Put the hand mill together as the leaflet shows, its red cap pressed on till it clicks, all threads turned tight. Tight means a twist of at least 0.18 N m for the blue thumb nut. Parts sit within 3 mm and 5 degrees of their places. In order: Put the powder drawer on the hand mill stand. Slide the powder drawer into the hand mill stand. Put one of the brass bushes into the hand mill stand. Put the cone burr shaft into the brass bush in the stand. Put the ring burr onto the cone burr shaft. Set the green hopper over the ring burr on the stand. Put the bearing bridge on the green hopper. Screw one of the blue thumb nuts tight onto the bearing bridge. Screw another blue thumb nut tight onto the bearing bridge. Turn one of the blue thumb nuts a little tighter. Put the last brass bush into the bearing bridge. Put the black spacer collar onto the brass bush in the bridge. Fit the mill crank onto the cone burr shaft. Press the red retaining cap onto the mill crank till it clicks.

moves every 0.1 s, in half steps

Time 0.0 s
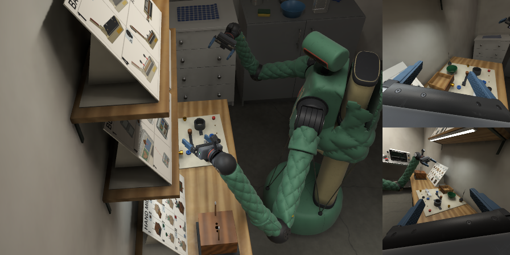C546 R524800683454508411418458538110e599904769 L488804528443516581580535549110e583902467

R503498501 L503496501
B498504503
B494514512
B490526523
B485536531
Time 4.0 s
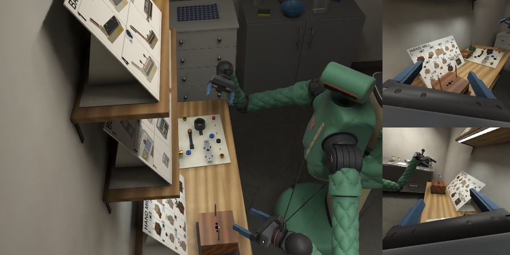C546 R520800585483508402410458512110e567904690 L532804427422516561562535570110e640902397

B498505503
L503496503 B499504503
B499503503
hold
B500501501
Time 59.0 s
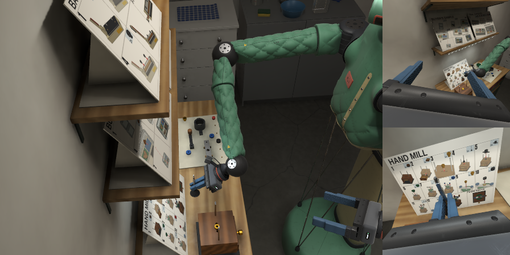C546 R485820471416555495494500600007e529739594 L568704375413516547550535579110e680802364

R554506407e510528394
R557510408
R559518416
R563530421
R557536442
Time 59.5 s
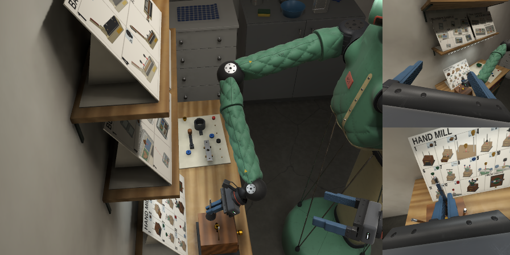C546 R501826447417555495494500600007e533747569 L568704375413516547550535579110e680802363

R545534464
R527522485
hold
R503496503
hold
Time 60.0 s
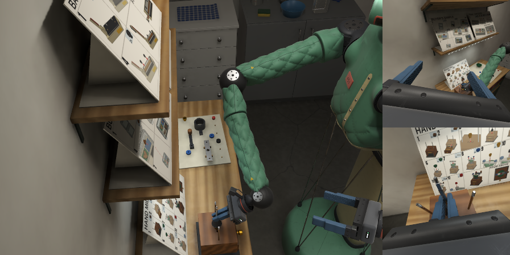C546 R505830444417555495494500600007e535752564 L568704376413516547550535579110e680802363

hold
hold
R503502501
R503504501
R501502502
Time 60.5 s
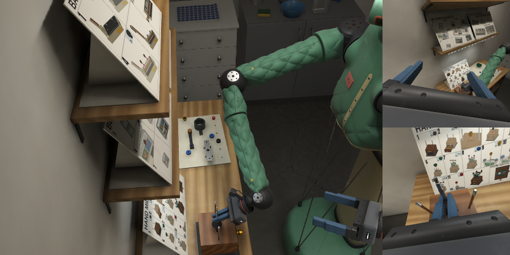C546 R505832444417555495494500600007e535753563 L568704375413516547550535579110e680802363

R501500504
R503500503
R503500503
R503504503
R503506503500502500500
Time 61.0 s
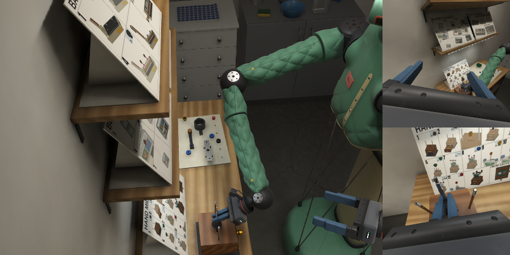C546 R505832444416554495494500600007e535753563 L569704376413516547550535579110e680802363

hold
hold
hold
hold
hold
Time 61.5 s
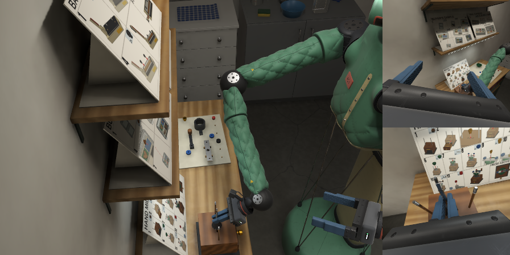C546 R505834444417555496495500600007e535754563 L568704375413516547550535579110e680802363

hold
R503506501
R503518501
R503516501
R501506504500500500529
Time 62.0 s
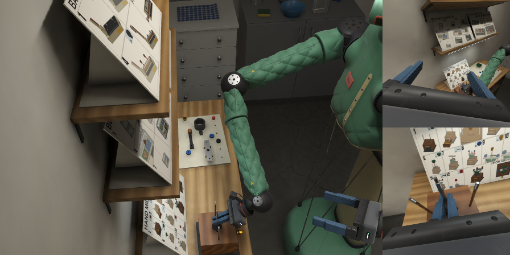C546 R505836444416554496495500600007e536756562 L568704376413516547550535579110e680802363

R501500504
hold
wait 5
R503496503
hold
hold
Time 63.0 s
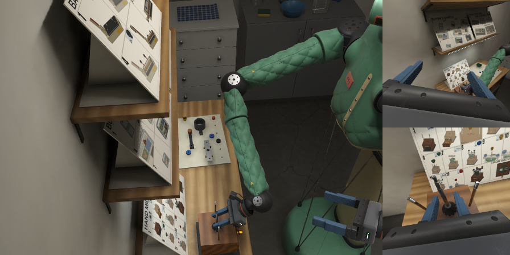C546 R505837444416554496495500600036e536756562 L568704376413516547550535579110e680802363

R531492505e504500486
R557484507500500500540
R552468517500500500540
R531454536500500500540
R512444563500500500534
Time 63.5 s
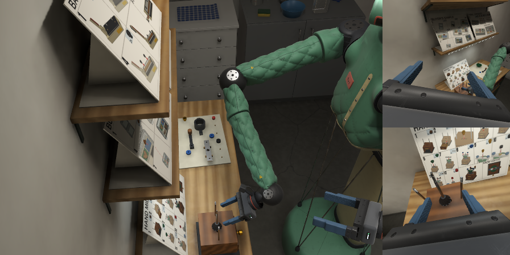C546 R516830450416555495494500600076e535753565 L569704375413516547550535579110e680802363

R500440586
R492448599499500498500
R490458606e484462587
R489468611502500499500
R489476611502498499500
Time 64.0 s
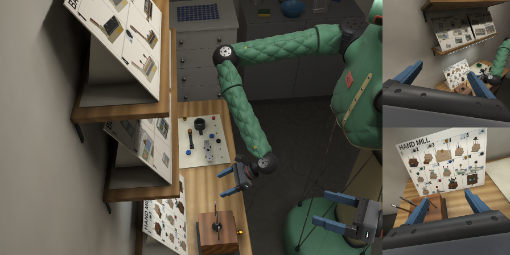C546 R513818477417555495494500600087e529741591 L568704376413516547550535579110e680802363

R489486609
R487490611499500498500
R488496613e507480601
R488500613
R489502611
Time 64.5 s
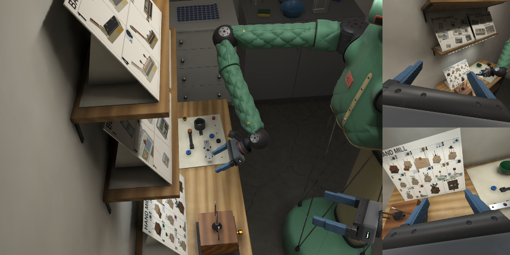C546 R509817507418556494493500600087e531735621 L568704376413516547550535579110e680802363

R490506612501500497500
R487508611
R487510611e530488593
R487512611e534488592
R489516611499500498500e539494590
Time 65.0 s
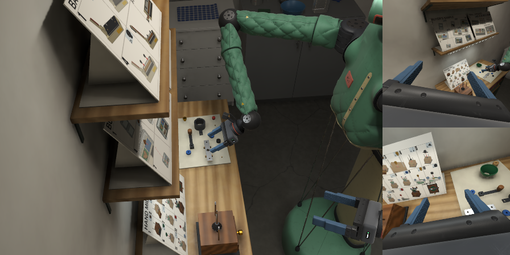C546 R505821537418557494493500600087e539732650 L568704376413516547550535579110e680802364

R489520611e544498593
R487520611e549498594
R489522609502498499500e550498585
R490526608501498497500e563522591
R489530609e573538596
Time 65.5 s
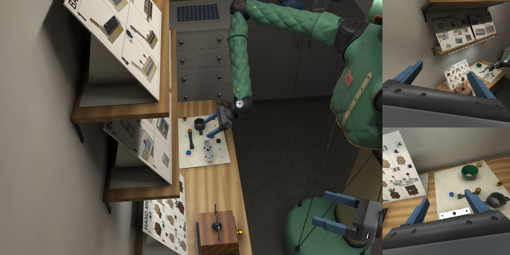C546 R502828567419559494492500600087e555733677 L568704376413516547550535579110e680802364

R488532607e568528581
R489536604
R491542604e571530572
R491548602499500498500e571534565
R491552602e560524550
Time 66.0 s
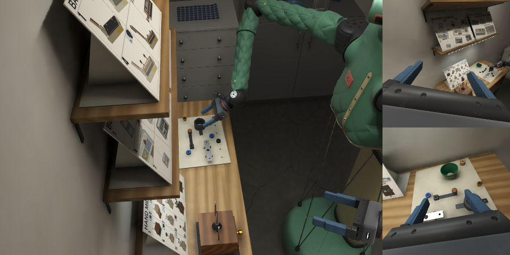C546 R498840594420560493492500600087e575741699 L568704376413516547550535579110e680802364

R492558593500498500500e544518534
R493566584e533520523
R494562567e518520511
R496554547499500498500
R500534525
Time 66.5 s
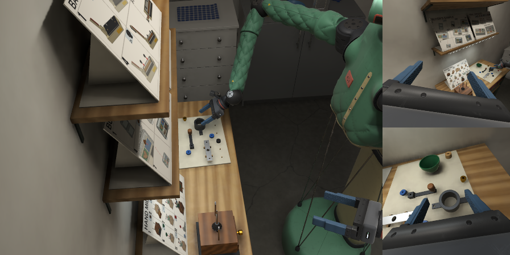C546 R496856612421560493491500600087e584745706 L568704376413516547550535579110e680802364

R502512512
hold
hold
R503498501
hold
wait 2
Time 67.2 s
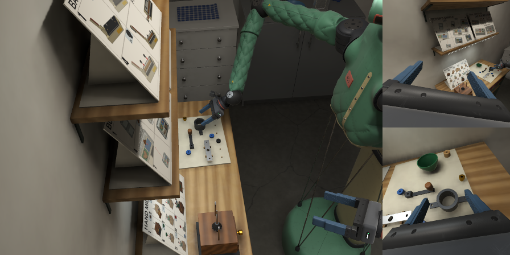C546 R496857613421560493491500600087e585746706 L568704376413516547550535579110e680802364

R501498502
hold
R501498502
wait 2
R494514502
R487530500500498500500
R483538499
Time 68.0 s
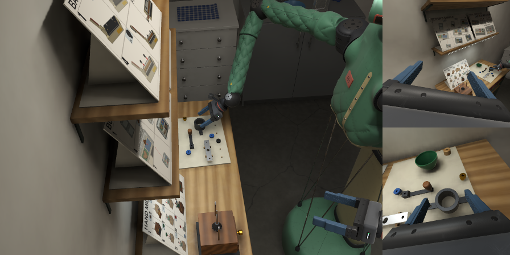C546 R494861612421560492490500600087e583748704 L568704376413516547550535579110e680802364

R483538499
R487530500
R494518502
R499506503
hold
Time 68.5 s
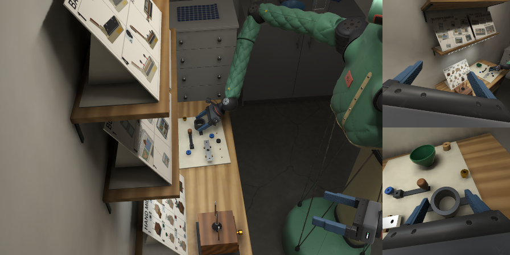C546 R491868612421560492490500599087e580752701 L568704376413516547550535579110e680802364

hold
R503498501500500500460
R501498502500500500460
R501498502500500500460
R501498502500500500460
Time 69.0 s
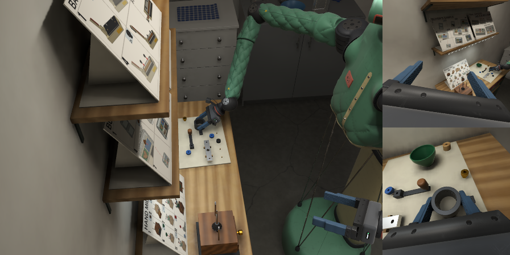C546 R491868612421560492490500599062e580752701 L568704376413516547550535579110e680802364

R503498501500500500490
R503498501500500500490
R503498501500500500490
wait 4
R503486503
R502472499e493484498
R502452479e485478492
R506440454e476480483
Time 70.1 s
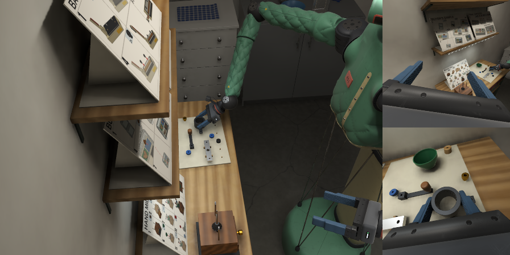C546 R491863610421561492490500599062e579749702 L568704376413516547550535579110e680803363

R510440432e463486470
R510442413e451490457
R509446405501502502500
R509448403
R509454405
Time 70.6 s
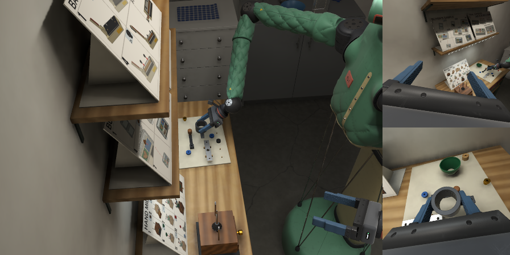C546 R493848587421560493491499600062e568746692 L568704375413516547550535579110e680802364

R511452402e439494435
R513452401498500501500e440496431
R511454404e441494427
R511456404
R511454402
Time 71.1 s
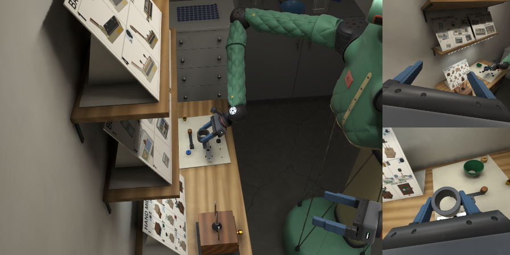C546 R496837560421560493491500600062e554744675 L568704376413516547550535579110e680802363

R511454402
R509456405
R511456404e452496408
R513454401e452490404
R513456401
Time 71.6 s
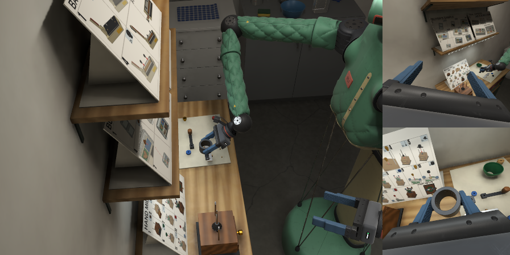C546 R498826533420560493491500600062e541743653 L568704376413516547550535579110e680802363

R512458400
R510460400
R511460402
R512460400e472494393
R512462400498502501500e476494392
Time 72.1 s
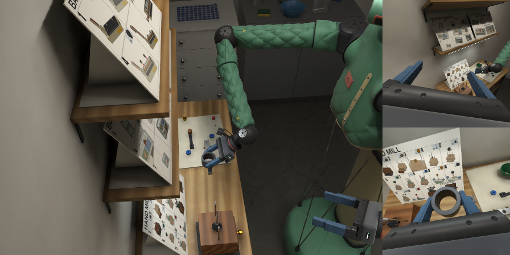C546 R501816505421560493491500600062e532741627 L568704376413516547550535579110e680802363

R512464400
R512466400
R512468400
R514470399
R512474400
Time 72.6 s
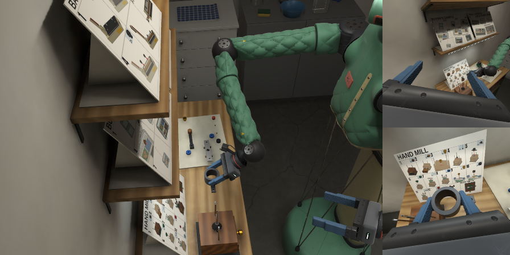C546 R503809476421561494492500600062e529741600 L568704375413516547550535579110e680802363

R513478395
R513488397e509508384
R513498401501500502500e514512386
R512510419e516520407
R509518443e516522426
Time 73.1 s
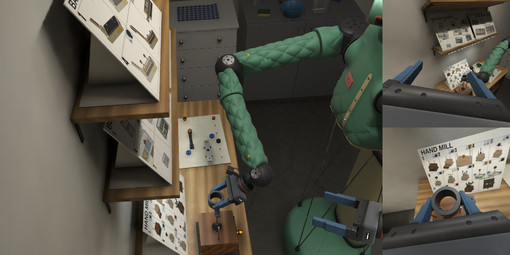C546 R506808448420560495493499600062e531743573 L568704375413516547550535579110e680802363

R506512473
hold
R502494506
hold
hold
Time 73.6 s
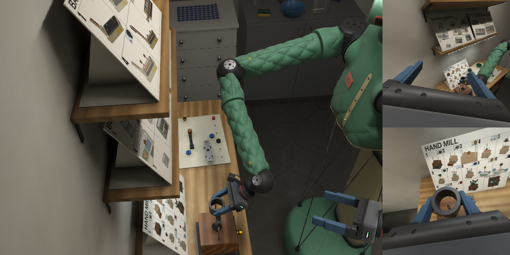C546 R506810444420560494492500600062e532744569 L568704376413516547550535579110e680802363

hold
hold
R505494503
hold
R503494503
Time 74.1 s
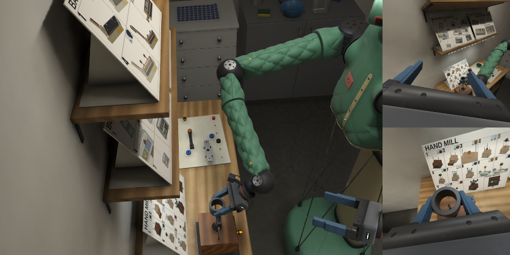C546 R506810444420560494492500600062e532744569 L568704375413516547550535580110e680802363

hold
hold
R503510503
R503524503
R503530503
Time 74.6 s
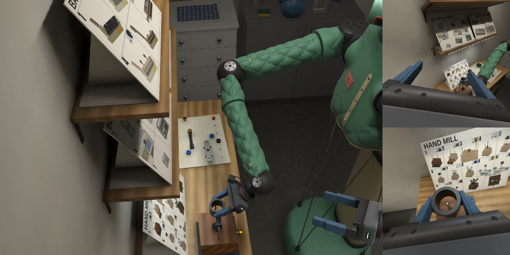C546 R506813444420560494492500600062e533746569 L568704376413516547550535579110e680802363

R503528501
R503518501
R503506503
R503498503
R503498503
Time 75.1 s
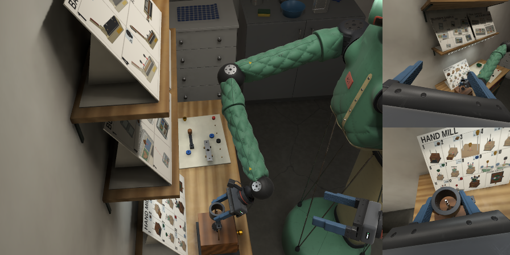C546 R506819444420560494492500600062e533749568 L568704376413516547550535579110e680802363

R503498503
R503500503
R503500503
R503500503
hold
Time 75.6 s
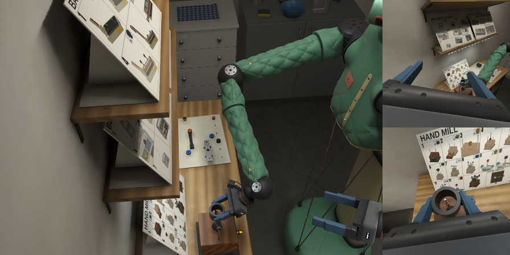C546 R506820444420560494492500600062e533750568 L568704376413516547550535579110e680802363

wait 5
R503494503
hold
hold
R503502503
R503510503
R503510503
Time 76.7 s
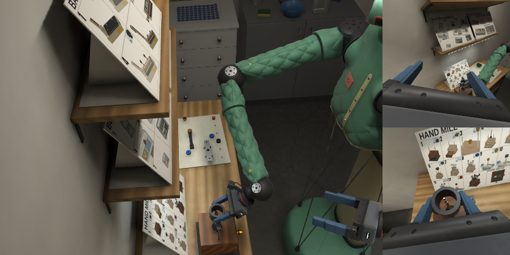C546 R506822444420560494492500600062e534751568 L568704376413516547550535579110e680802363

R503504501
R503502501
R503502503
hold
R503496503
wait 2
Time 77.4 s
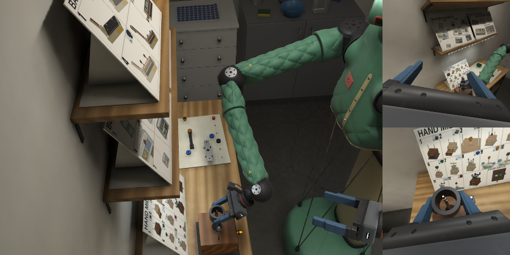C546 R506824444420560494492500600062e534753568 L568704376413516547550535579110e680802363

R503520501
R503546501
R503560503
R503558503
R503556503
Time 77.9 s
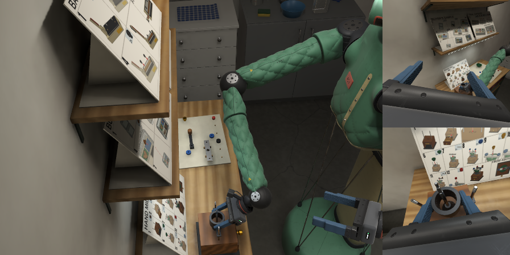C546 R506836444420560494492500600062e536760566 L568704376413516547550535579110e680802363

R503552503
R503534503
R503512503500500500510
R503498503500502500508e505502484
hold
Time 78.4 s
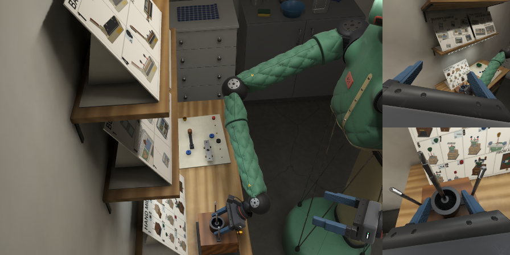C546 R506845444420560495493500600071e537765565 L568704376413516547550535579110e680802363

R501498502500500500500
hold
hold
hold
hold
R531488505
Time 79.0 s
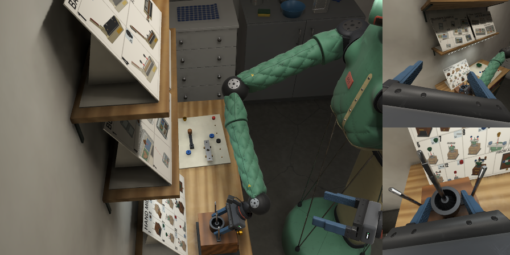C546 R506845444420560495493500600070e537764565 L568704376413516547550535579110e680802363

R555478508500500500540
R552462519
R536448535
R519436559
R504432578
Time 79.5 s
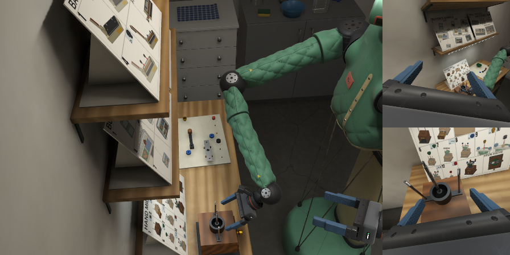C546 R517834452420560494493500600110e535760572 L568704375413516547550535579110e680802363

R490438593e478454576
R482446600499500503500
R476458602
R472466603
R468474605
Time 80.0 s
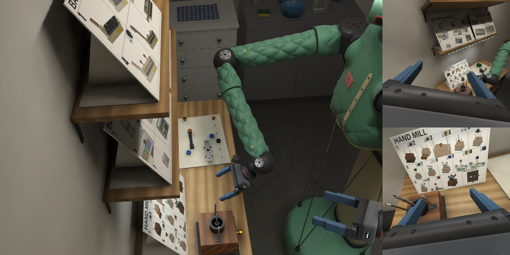C546 R511822478420559494493500600110e530748599 L568704376413516547550535579110e680802363

R468480603
R466486603e505474589
R464488604501500502500
R463492602
R461496607
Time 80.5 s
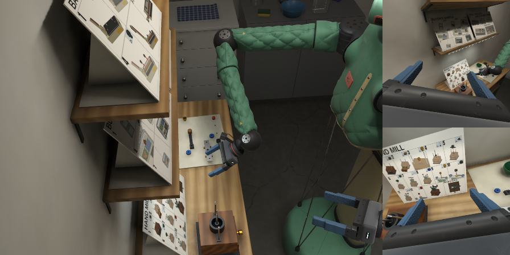C546 R501819506419559494492500600110e532741627 L568704376413516547550535579110e680802363

R460498603
R459500601e525484584
R460504599501500502500e527488577
R458508599e529494572
R457512602e533492576
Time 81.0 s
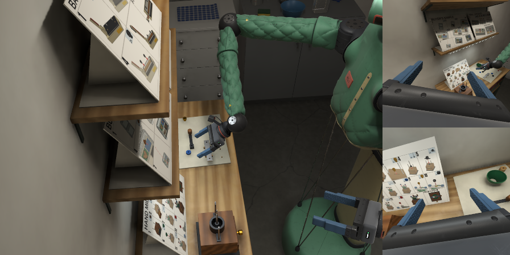C546 R490820533419558494492500600110e540737652 L568704376413516547550535579110e680802364

R457514602e535498571
R456516598499500503500e535502562
R454520599e533500557
R453524597
R452526593
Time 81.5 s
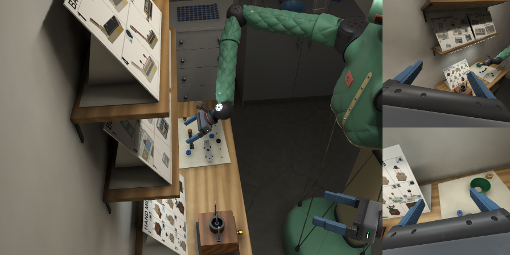C546 R477826559418557494492500600110e551736672 L568704376413516547550535579110e680803364

R451530591
R451538589
R450546587e517518520
R448552582501500502500e509520510
R449558571e505528503
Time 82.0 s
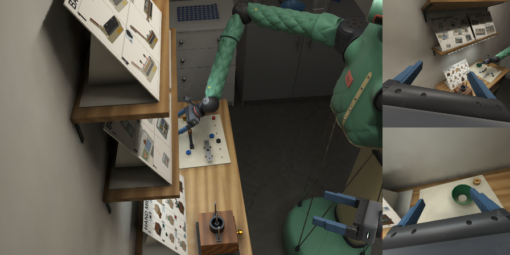C546 R462838583418557494492500600110e558740681 L568704376413516547550535579110e680802364

R451562564e500538494
R459558549e493538483
R467550536499502503500e489532480
R483528518
R494510508
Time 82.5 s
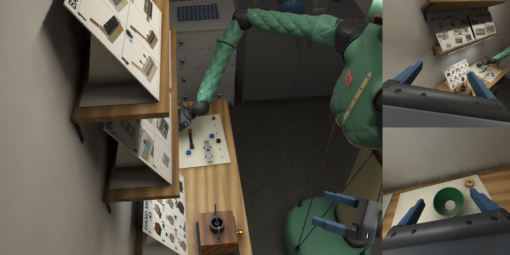C546 R451852594417556494493500600110e558747680 L568704376413516547550535579110e680803364

hold
hold
hold
hold
hold
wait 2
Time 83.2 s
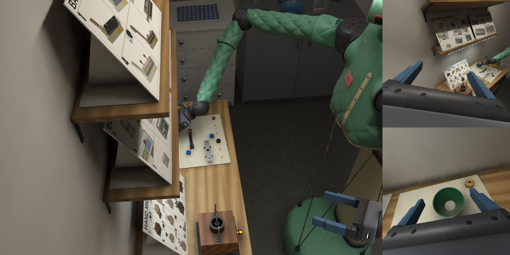C546 R451853594417556494493500600110e558748680 L568704376413516547550535579110e680802364

R501498502
hold
R503498501
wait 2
R497514503
R490530503
R484540503
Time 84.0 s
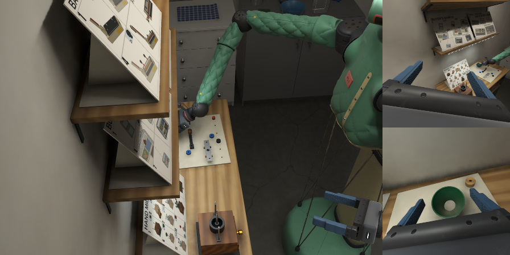C546 R450856594417556494493500600110e558750679 L569704376413516547550535579110e680802364

R482536502
R487528500
R494516500
hold
hold
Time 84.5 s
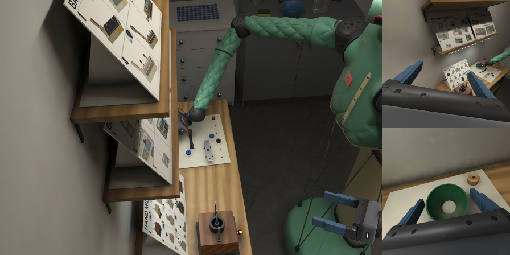C546 R447863594417556494493500600110e556755675 L568704376413516547550535579110e680803364

R501496504500500500460
R501498504500500500460
R501498502500500500460
R503498501500500500460
R503498501500500500490
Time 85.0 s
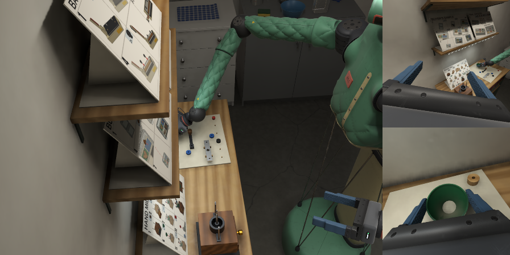C546 R447863594417556495493499600091e556755675 L568704376413516547550535579110e680802364

R503498501500500500490
R503498501500498500490
hold
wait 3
R503486503
R504472499
